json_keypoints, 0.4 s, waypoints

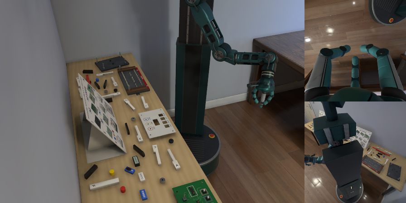R 327 395 92, 1 0 -100, -98 17 -1, 30, tips 0 -23 152, 20 12 152, -20 12 153. Base. Camera 1590 48 954, -80 -17 -58, -18 98 -3
{"arm": {"points": [325.8, 395.6, 212.5, 351.1, 391.1, 92.6, 302.0, 399.8, 92.3], "thumb": [0.0, -23.1, 152.3], "index": [20.3, 11.7, 152.5], "middle": [-20.1, 11.6, 152.5]}, "base": [0.0, 0.0, 0.000]}

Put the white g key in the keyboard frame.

{"arm": {"points": [332.7, 394.2, 210.4, 357.3, 389.7, 90.4, 308.1, 398.5, 90.4], "thumb": [0.0, -23.4, 152.4], "index": [20.9, 11.5, 152.0], "middle": [-20.7, 11.4, 152.0]}, "base": [-0.5, 0.0, -0.090]}
